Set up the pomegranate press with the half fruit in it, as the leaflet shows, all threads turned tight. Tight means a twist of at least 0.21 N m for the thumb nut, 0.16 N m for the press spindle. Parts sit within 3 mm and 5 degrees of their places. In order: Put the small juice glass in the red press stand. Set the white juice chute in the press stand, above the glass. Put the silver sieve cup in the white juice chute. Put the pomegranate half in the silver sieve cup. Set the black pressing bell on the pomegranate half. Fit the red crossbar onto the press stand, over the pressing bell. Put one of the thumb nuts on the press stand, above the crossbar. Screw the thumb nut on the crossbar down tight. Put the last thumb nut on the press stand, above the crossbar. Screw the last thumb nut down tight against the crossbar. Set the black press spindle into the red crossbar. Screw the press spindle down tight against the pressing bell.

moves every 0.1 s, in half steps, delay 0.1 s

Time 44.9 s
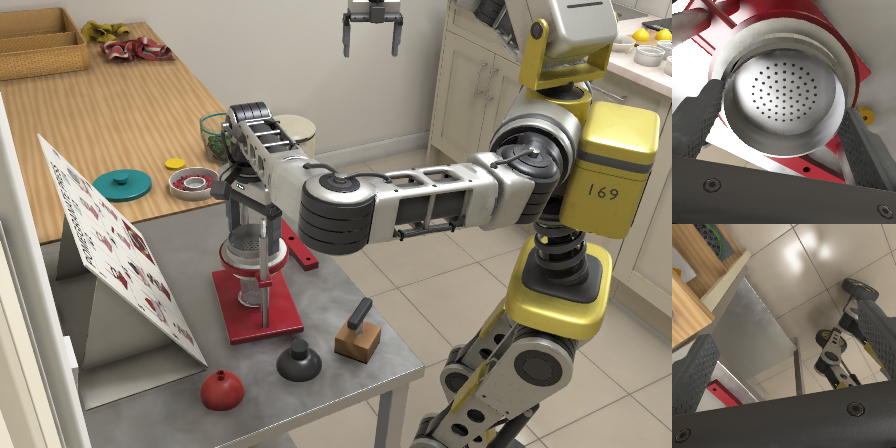C534 R524631624500600500598500517103e592600625 L472665481500600500423500563084e506608417

hold
hold
L500502500500500500513
hold
hold
hold
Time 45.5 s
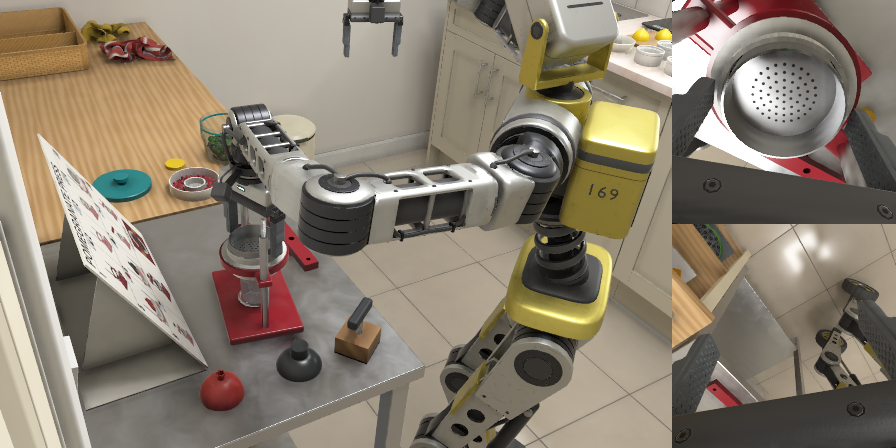C534 R524631624500600500598500517103e592600625 L472665481500600500423500563097e506608417

L502488499
L501468497
L513452487500504500500e510478488
L534444465500510500500
L543454438500518500500
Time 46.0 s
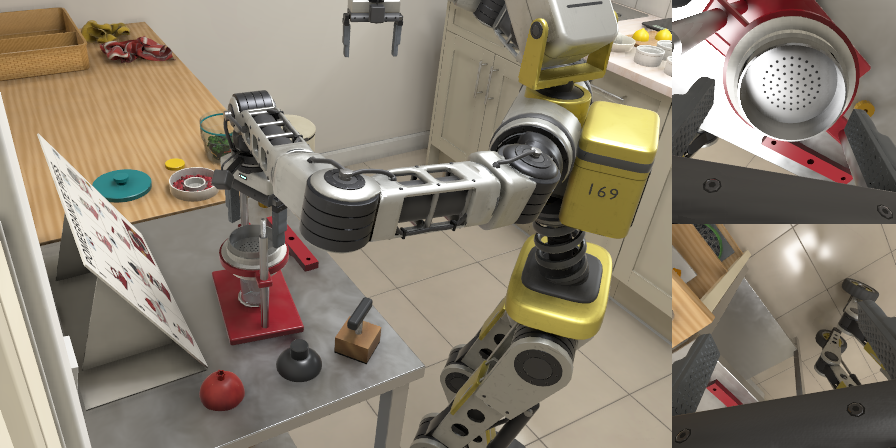C534 R524631624500600500598500517103e592599625 L476656478500600500425500566097e509604413

L536476415500522500500
L510502403499524498500
L473522402499522498500
L449534407500518500500
L442542410500518500500
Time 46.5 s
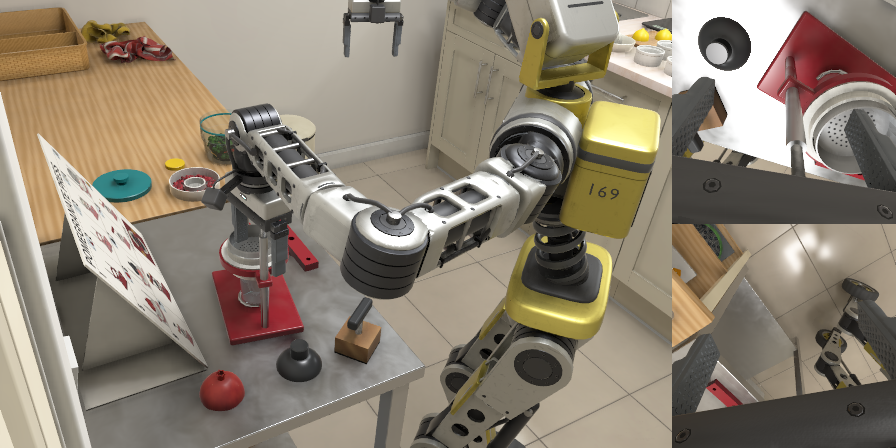C534 R524631624500600500598500517103e592599625 L474657453500600500440500580097e521610398

L446550413500520500500
L455558413498520501500
L468566418498520501500
L481574427500520500500
L491568446500516500500
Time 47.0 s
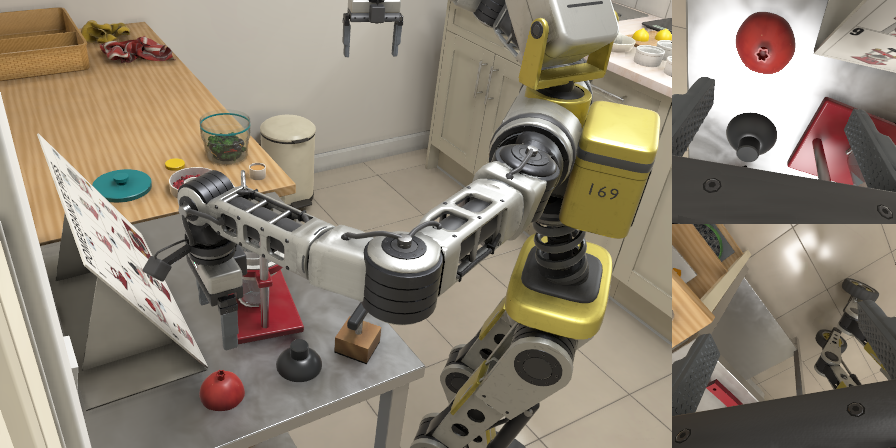C534 R524631624500600500598500517103e592599625 L464674430501600500455500590097e526614394

L497552472
L499532489499502503500
hold
hold
L499500503
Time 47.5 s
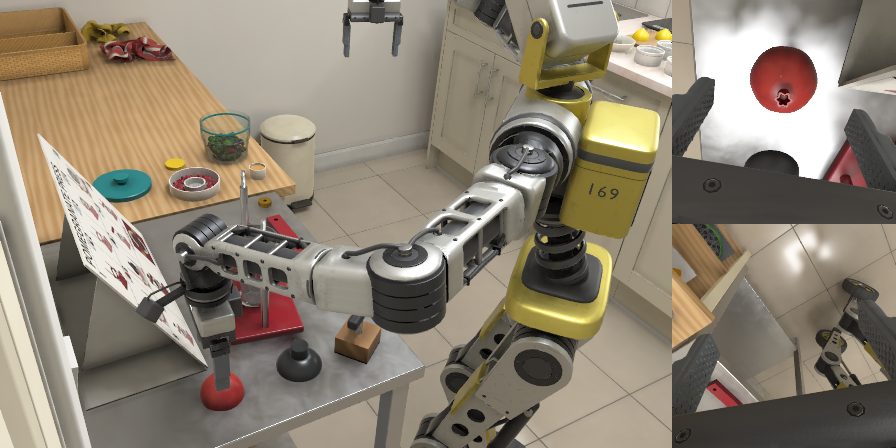C534 R524631624500600500598500517103e592599625 L463682426500600500459500591097e526615393

hold
L504510504500500500460
L511526508500500500460
L513538507500500500460
Re500502500 L506542504500500500461e496498504
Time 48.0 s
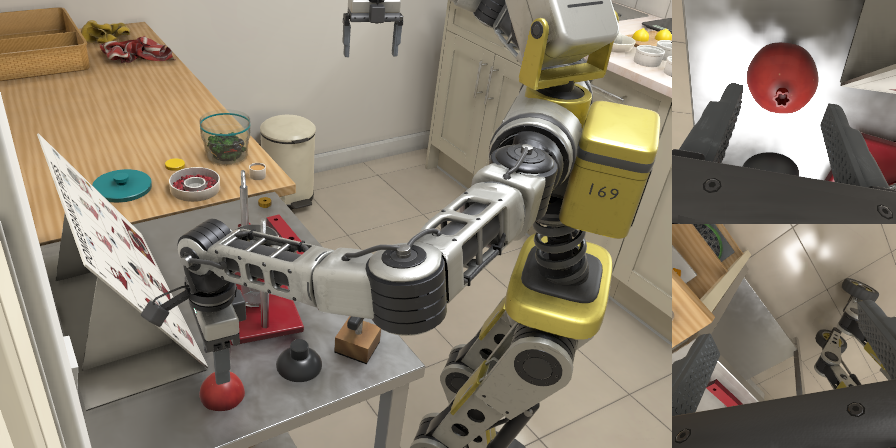C534 R524631624500600500598500517103e592599625 L465687428500600500459500591049e526616393

L503532501
hold
L500502500
hold
hold
L500500500500500500497
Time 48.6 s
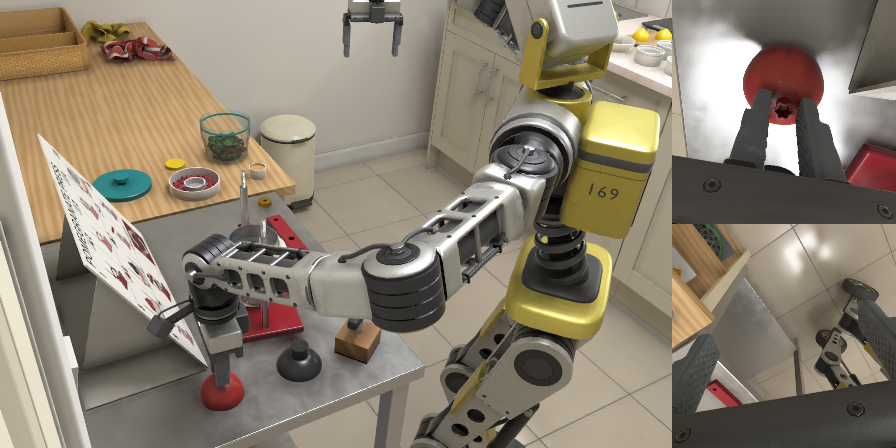C534 R524631624500600500598500517103e592600625 L465691428500600500459500591020e526616394

hold
L500500500500500500497
hold
L500500500500500500497
hold
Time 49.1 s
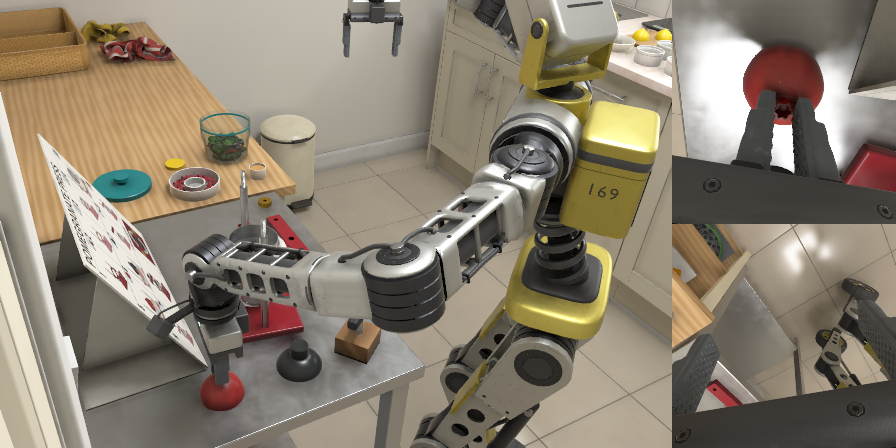C534 R524631624500600500598500517103e592600625 L465691428500600500459500591012e526616394

L500500500500500500497
hold
L500488500
L499468503
L498442510
L496418520
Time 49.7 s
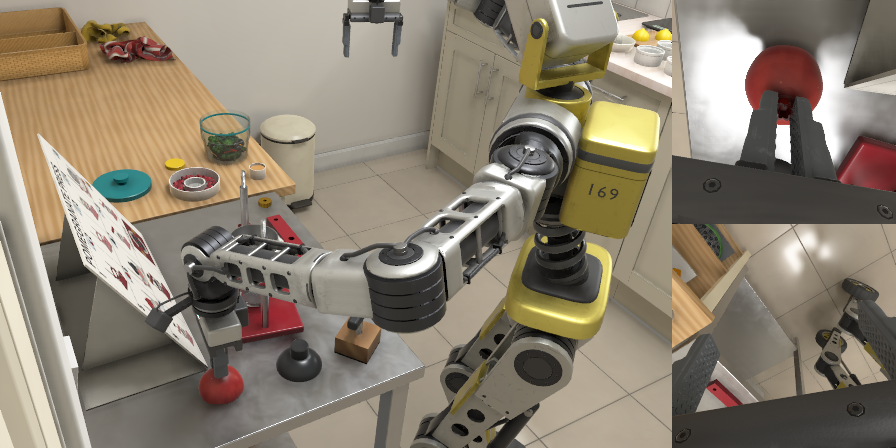C534 R524631624500600500598500517103e592600625 L465684429500600500459500591011e526615394

L493406535
L491406554500502500500
L489410568
L487414578500502500500
L489422586499502498500e454466547
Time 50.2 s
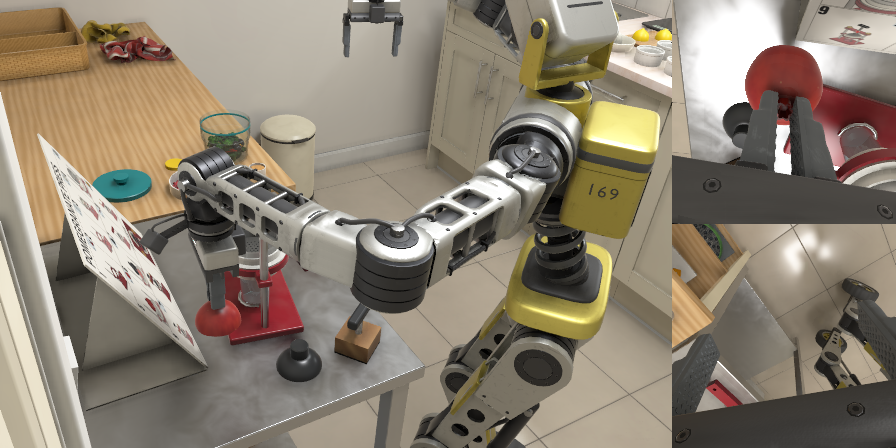C534 R524631624500600500598500517103e592600625 L462659444500600500460500592011e519610400

L491434594500504500500e453462554
L499452601500504500500
L515470606500504500500
L534484604502504499500
L552492595502504499500
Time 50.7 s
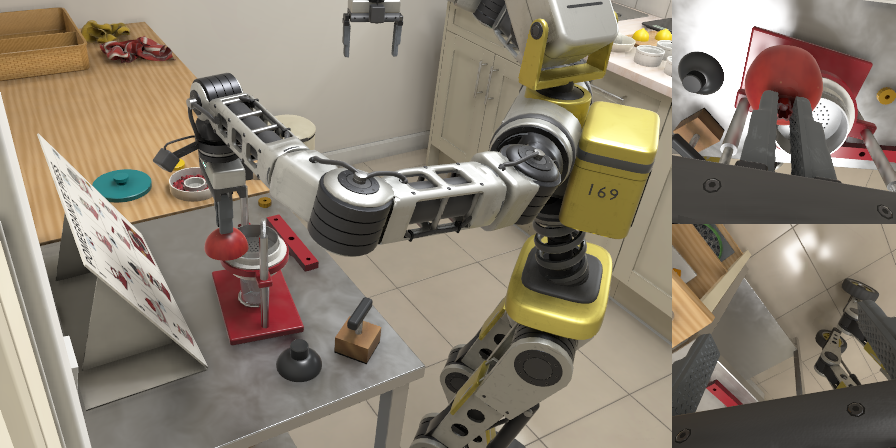C534 R524631624500600500598500517103e592600625 L465647471500600500463500593011e508603414

L548504570500504500500e487488524
L527522536
L508526512
L501514502
L500502500
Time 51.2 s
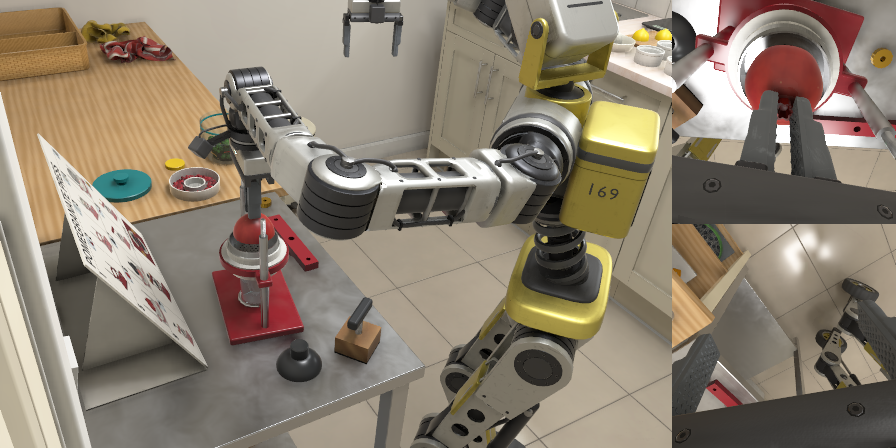C534 R524631624500600500598500517103e592600625 L472651481500600500465500594011e506602418

hold
hold
L499506498
L500512500
L500516500
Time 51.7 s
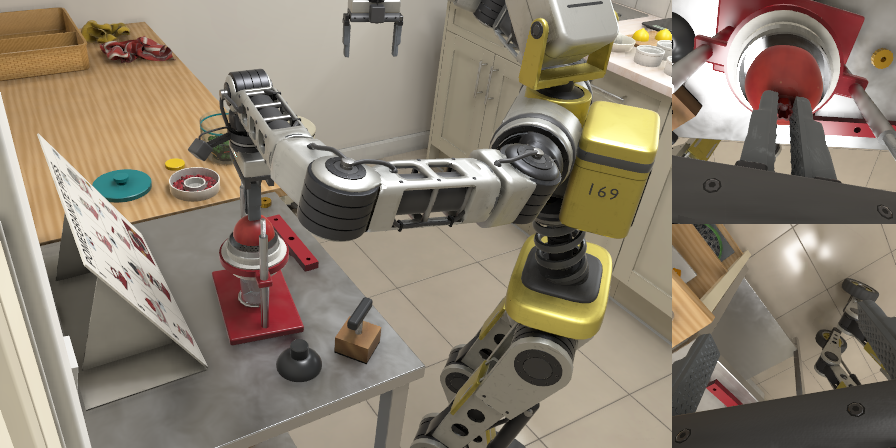C534 R524631624500600500598500517103e592600625 L472652481500600500465500594011e506603418

L500518500
L500526500
L500532500
L500526500
L500516500
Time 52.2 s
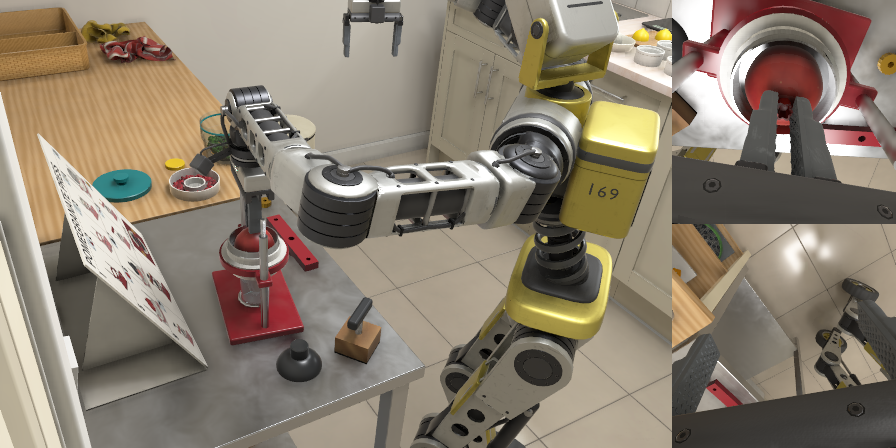C534 R524631624500600500598500517103e592600625 L472659481500600500465500594011e506606418

hold
hold
L500502500
hold
L500502500500500500525
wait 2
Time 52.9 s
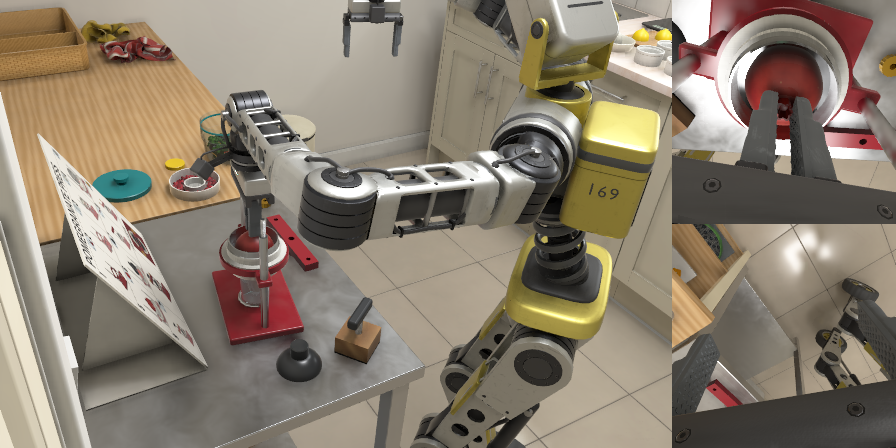C534 R524631624500600500598500517103e592600625 L472660481500600500465500594036e506606418

hold
L500496500
L500482500
L498460501
L496432500
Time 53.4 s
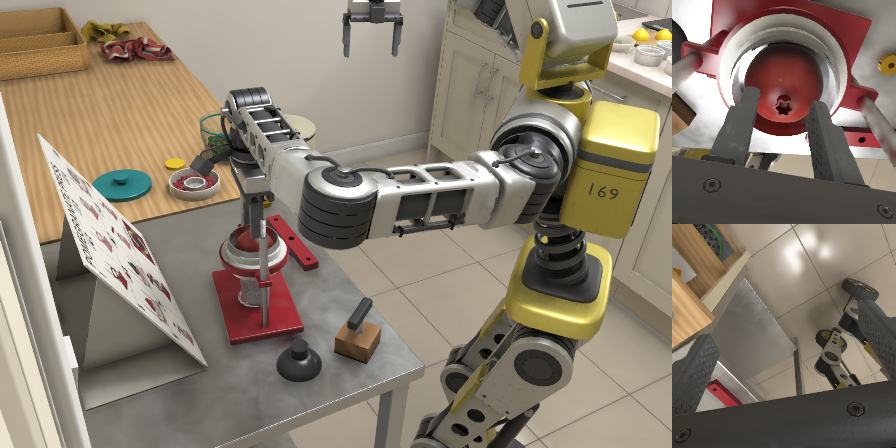C534 R524631624500600500598500517103e592600625 L472656481500600500465500594036e506605418

L491410500e501466511
L491404500e501460515
L491410500e500462518
L491432500
L494456501
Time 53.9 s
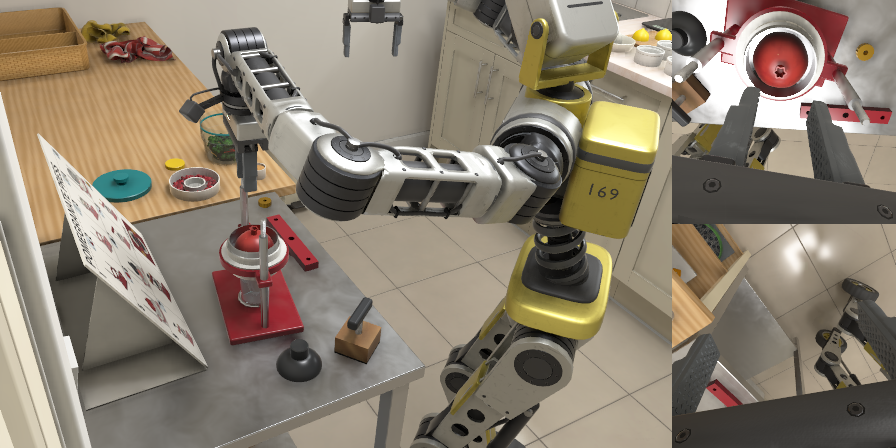C534 R524631624500600500598500517103e592600625 L470633481500600500465500594036e506596421

L498480501
L500494500
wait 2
B500500501
B500500506
B500500516
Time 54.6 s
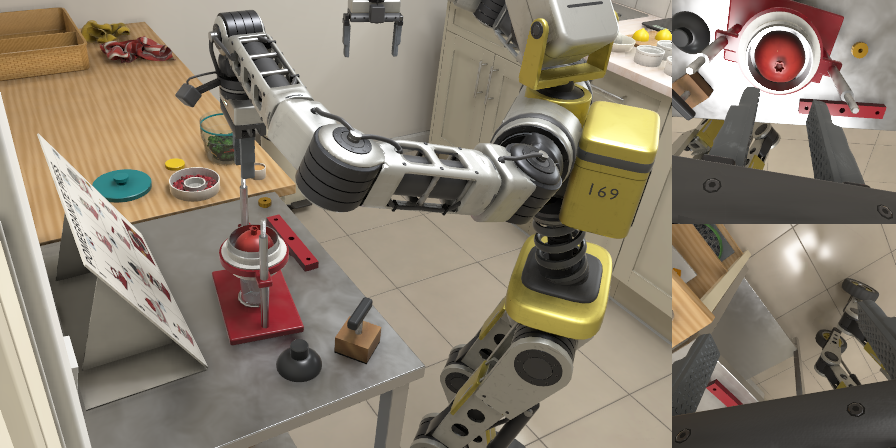C534 R523631624500600500598500518103e591600625 L470630481500600500465500594036e507595422

B500500528
R498500496 B500500540
L501500497 B500500550
L501500497 B500500558
R497500499 B500500565
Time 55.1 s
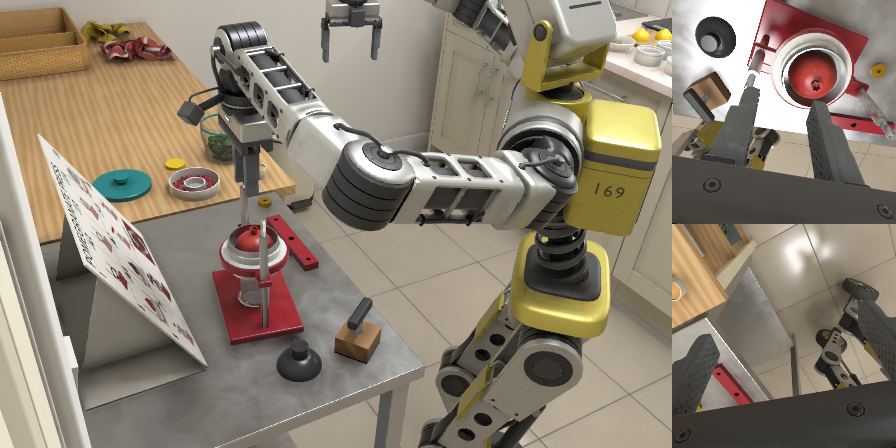C534 R507631611500600500595500531103e571600621 L474630462500600500452500588036e521595407

L499500498 B500500571
B500500575
B500500577
B500500577
B500500575
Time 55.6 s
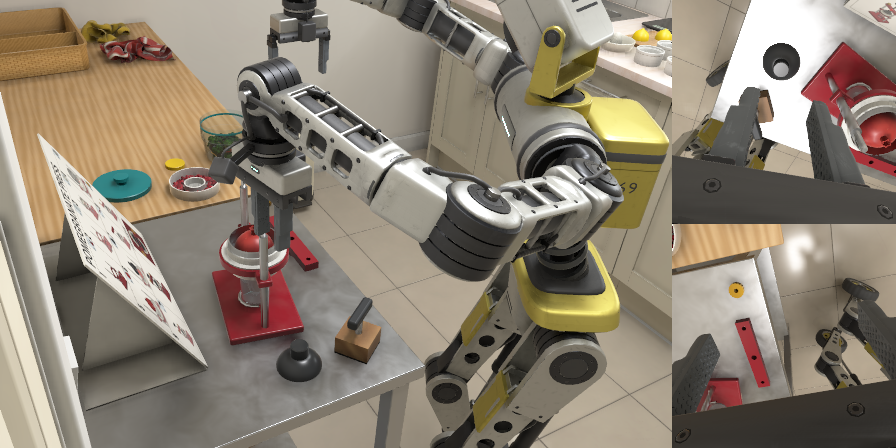C534 R479631579500600500583500556103e538600607 L489630427500600500430500571036e550595387

B500500571
B500500566
B500500559
B500500551
R501500502 B500500541
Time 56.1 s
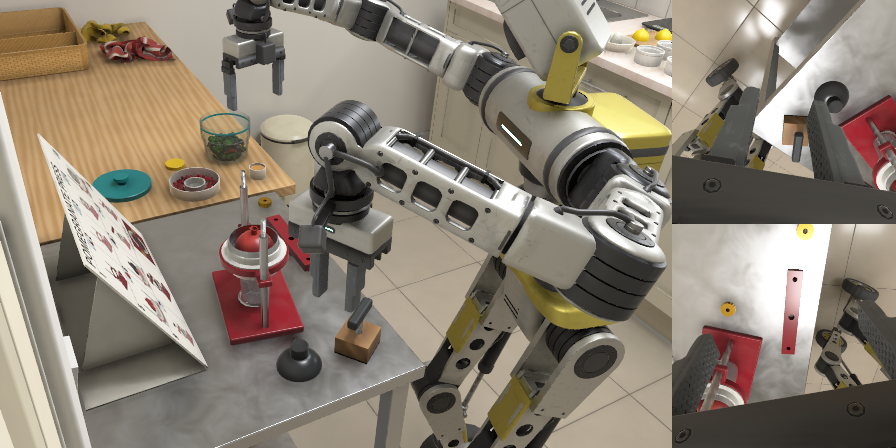C534 R464631545500600500566500575103e514600588 L511630401500600500414500551036e579595377

L499500503 B500500530
B500500519
R499500503
R500500504 L498500501
hold
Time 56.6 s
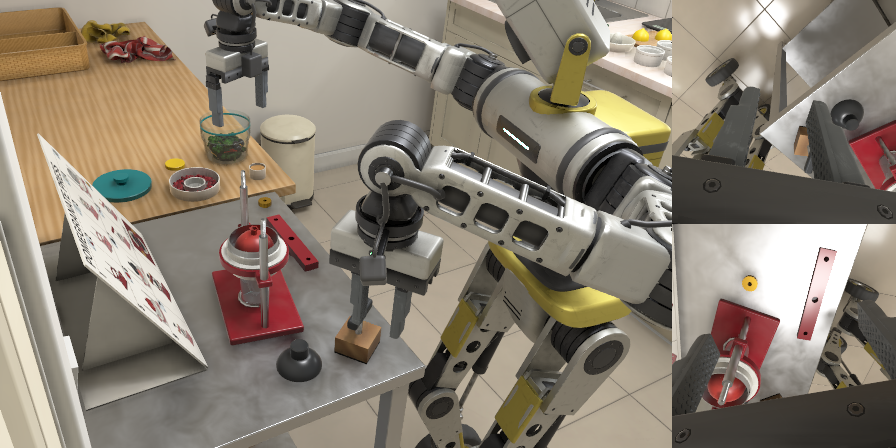C534 R460631534500600500560500580103e509600582 L519630394500600500410500544036e586595376

hold
hold
R516502488500500500460e504492504
R534508474500500500460e505492506
R557522454500498500460e503500505
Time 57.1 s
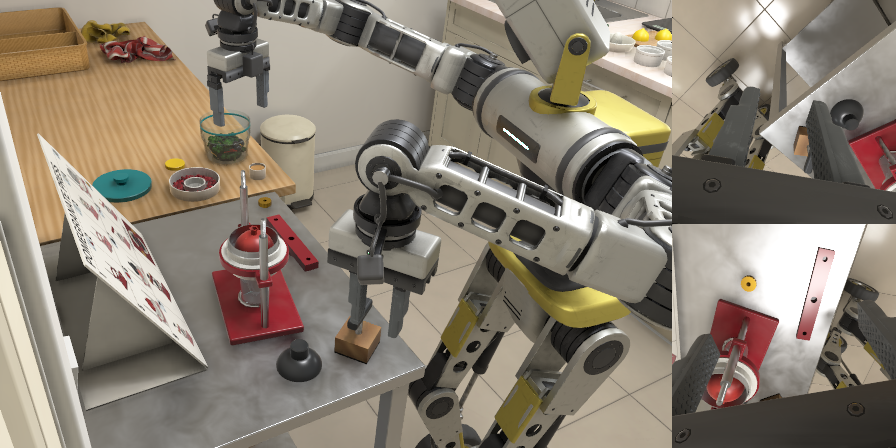C534 R463631533500600500560500580086e510599583 L519630394500600500410500544036e586595376

R575538436500498500480e502502504
R582546426500498500500e494506492
R579548421500498500500
R571552413499496498500
R561554407
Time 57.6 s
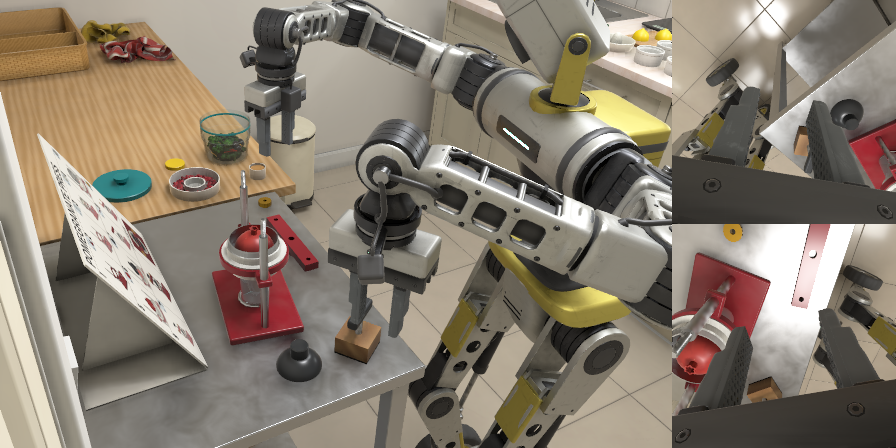C534 R483642514499600501558500581051e507601579 L519630394500600500410500544036e586595376

R549554402499498498500
R541556399500496500500
R534556398e477508409
R529556396
R523558395498498501500
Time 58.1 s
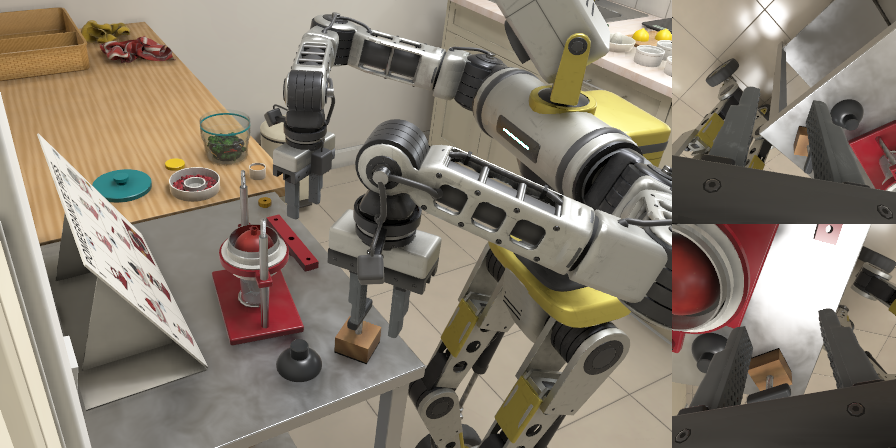C534 R494658487500600501556499583051e500604555 L519630394500600500410500544036e586595376

R518558393
R509556393498496501500
R502556392
R497556394500498500500
R494552402
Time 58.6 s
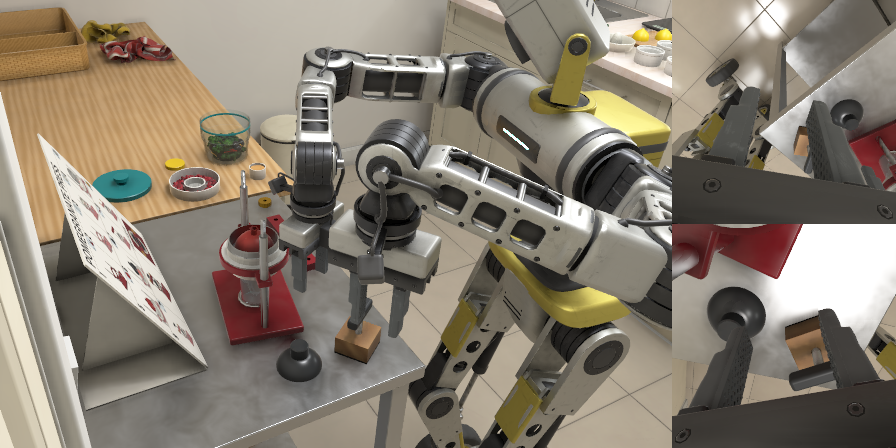C534 R498674457500600501554499584051e502613525 L519630394500600500410500544036e586595376

R496540428498498501500
R495528458
R494516483
hold
hold
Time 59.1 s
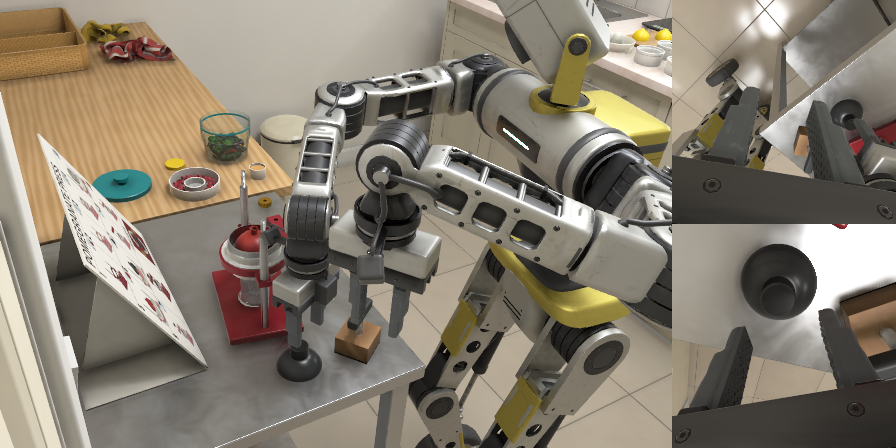C534 R497682443500600500553500585051e506618514 L519630394500600500410500544036e586595376

hold
hold
hold
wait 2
R492510502
R487522504
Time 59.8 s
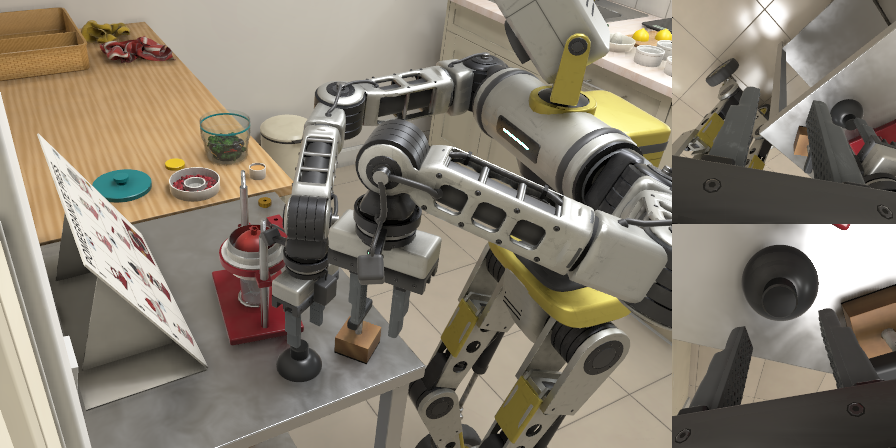C534 R496683444500600500553500585051e506618514 L519630394500600500410500544036e586595376

R489536505
R493544504
R496538502
R500528500
R500514500
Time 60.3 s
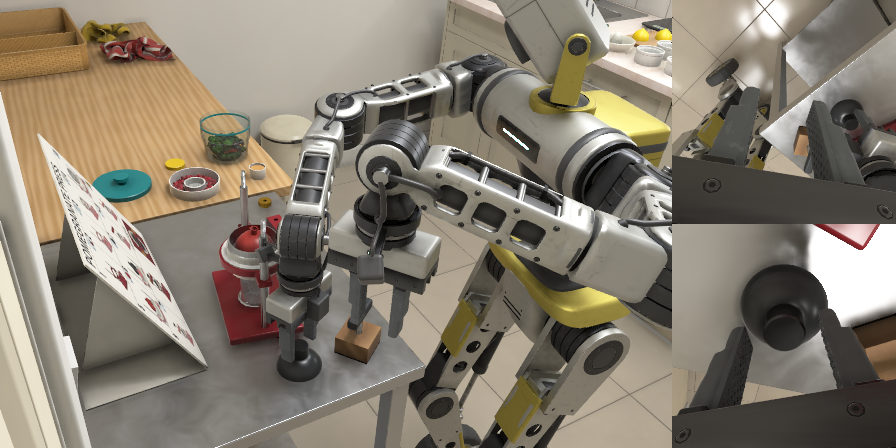C534 R494692444500600500553500585051e507623514 L519630394500600500410500544036e586595376

R500504500
hold
hold
R500500500500500500475
hold
hold
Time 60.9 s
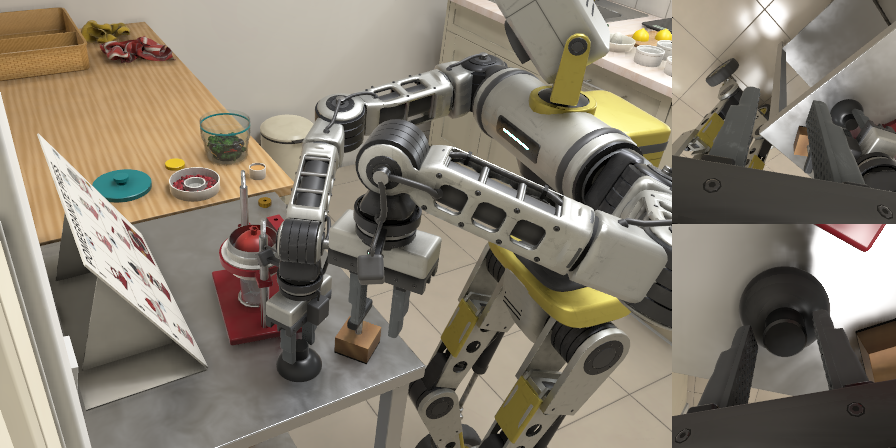C534 R494693444500600500553500585029e507623514 L519630394500600500410500544036e586595376

hold
R500496500
R500480500500500500495
R502456504500498500500
R505432515500494500500
R508414530500488500500
